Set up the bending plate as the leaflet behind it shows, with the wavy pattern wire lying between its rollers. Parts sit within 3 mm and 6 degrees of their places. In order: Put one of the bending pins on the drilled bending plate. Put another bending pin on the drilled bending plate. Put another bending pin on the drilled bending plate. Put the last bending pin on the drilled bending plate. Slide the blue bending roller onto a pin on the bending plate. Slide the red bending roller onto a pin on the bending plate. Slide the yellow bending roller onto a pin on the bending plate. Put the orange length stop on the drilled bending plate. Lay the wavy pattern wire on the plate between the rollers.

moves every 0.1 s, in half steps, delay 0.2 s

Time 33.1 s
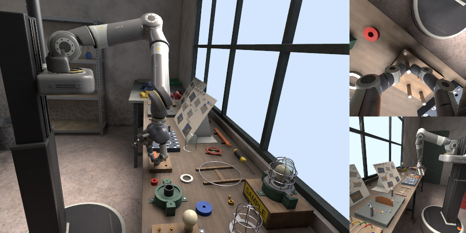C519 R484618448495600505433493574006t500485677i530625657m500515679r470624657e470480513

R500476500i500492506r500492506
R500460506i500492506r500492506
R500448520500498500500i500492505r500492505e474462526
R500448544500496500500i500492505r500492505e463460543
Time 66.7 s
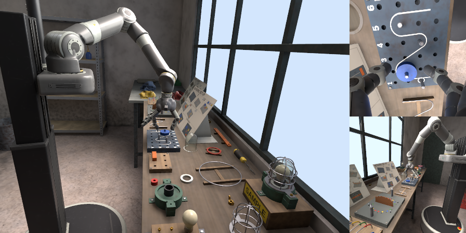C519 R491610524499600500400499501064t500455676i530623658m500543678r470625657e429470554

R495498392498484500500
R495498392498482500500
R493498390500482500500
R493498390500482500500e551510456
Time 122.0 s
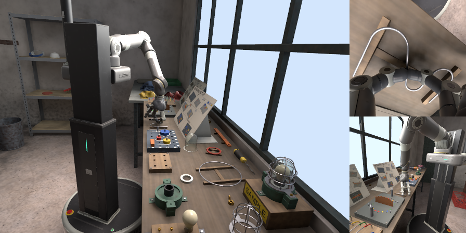C519 R477629591498600503439496579000t500489658i530622659m500507660r470624657e439492649

hold
hold
R500484500
R500468500500502500500
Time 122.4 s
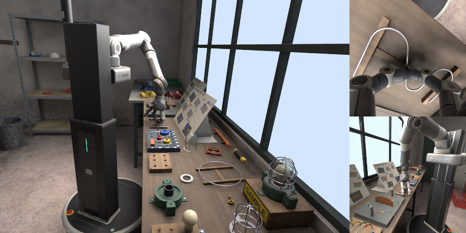C519 R477629591498600503439496579000t500489658i530626655m500507660r470626655e439492649

R500466498500510500500
R500470498500520500500
R500476496500528500500
R501478492500534500500e507472489
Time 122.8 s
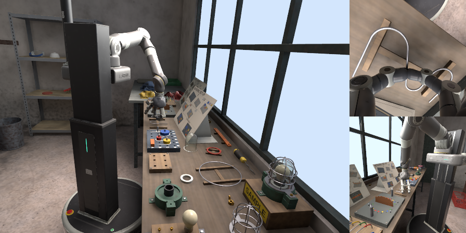C519 R477623591498600503441496581000t500489658i530626655m500507660r470626655e438486648

R501480490500536502500
R501484488498536502500
R503486484498536500500
R503488482500536500500
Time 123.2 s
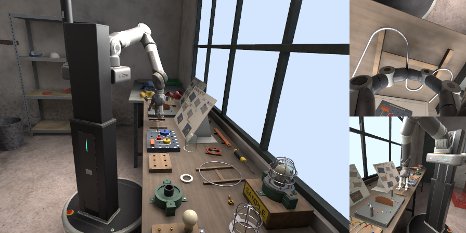C519 R477618589499600504466496594000t500489658i530626655m500507660r470626655e440479646

R503490484500536500500
R503492484500536500500e519484484
R503492482500534500500e519488484
R502494480500534500500e523488482
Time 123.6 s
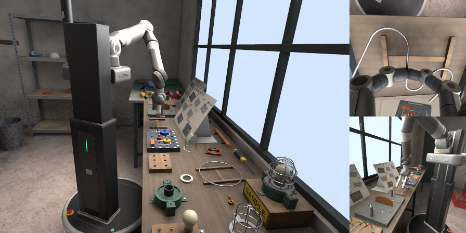C519 R478616586500600503494497600000t500489658i530626655m500507660r470626655e445474642

R502494478500536500500e524486480
R504494476500536500500e526488478
R504496476500536500500e526490478
R504498474500536500500e528490478
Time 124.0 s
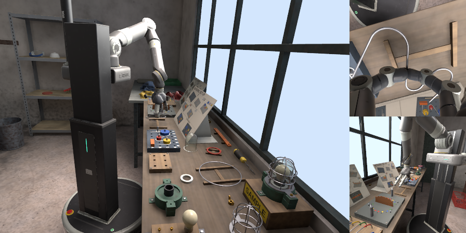C519 R479614581501600503521497598000t500489658i530626655m500507660r470626655e450471638

R504498472500536500500e528492476
R506498471500534500500e528492476
R504498472500534500500e528492474
R504498472500536500500e528492474
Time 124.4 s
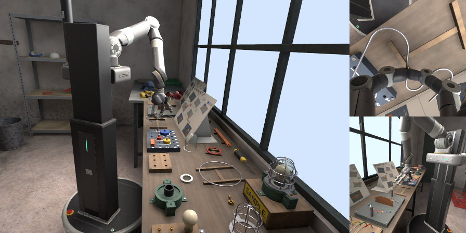C519 R480614575502600503547496588000t500489658i530626655m500507660r470626655e456469633

R504498472500536500500e526494474
R504498472500536500500e526494474
R504500474500536500500
R504498474500534500500
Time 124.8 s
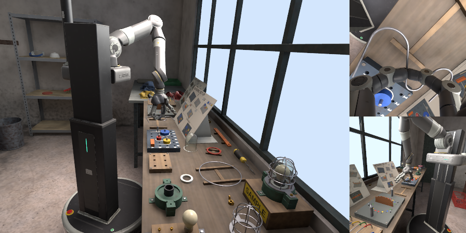C519 R481614569503600503569496572000t500489658i530626655m500507660r470626655e462467627

R504498472500536500500
R504498472500536500500
R504498474500534500500e520494472
R504498472500536500500e518494474
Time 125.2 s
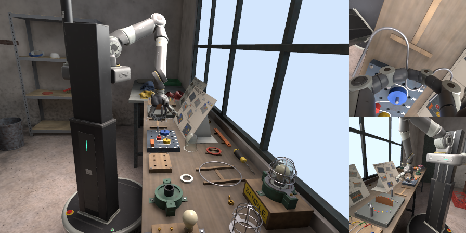C519 R481613563503600502587496550000t500489658i530626655m500507660r470626655e468465620

R506498469500536500500e522494468
R505496467500536502500e521492466
R505496465500534500500e521492464
R505496465500534500500e521492462
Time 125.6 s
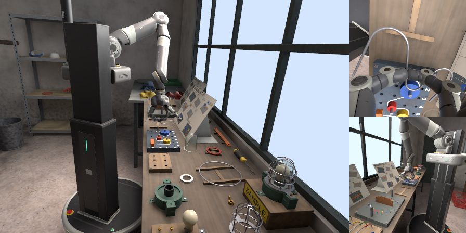C519 R483613556504600501597496524000t500489658i530626655m500507660r470626655e473464614

R505496465500536500500
R507496463500536500500
R505496463498536500500
R505496463498536500500
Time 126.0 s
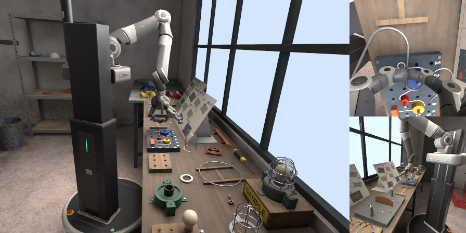C519 R484612548504600500600496497000t500489658i530626655m500507660r470626655e477462605

R505496463500536500500e515494463
R507496461500536500500e515496463
R507496461500534500500e513496463
R505496463500534500500e511496463
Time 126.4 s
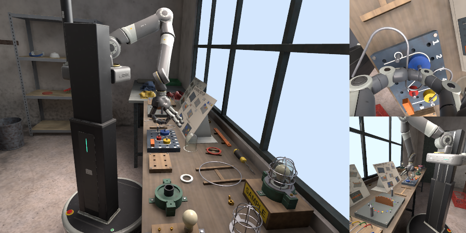C519 R485612540503600499595497469000t500489658i530626655m500507660r470626655e481460597

R505498465500536500500e511496465
R505498467500536500500e509496467
R506500469500536500500
R504502474498536500500
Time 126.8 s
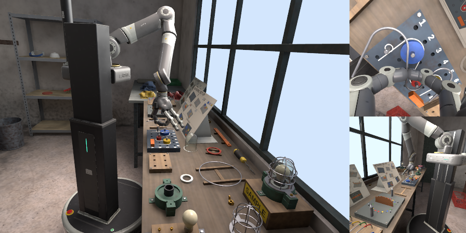C519 R486611532503600498583497445000t500489658i530626655m500507660r470626655e484459588

R504504478498534500500
R502506480500530498500
R502516478500518498500
R502524478500506500500
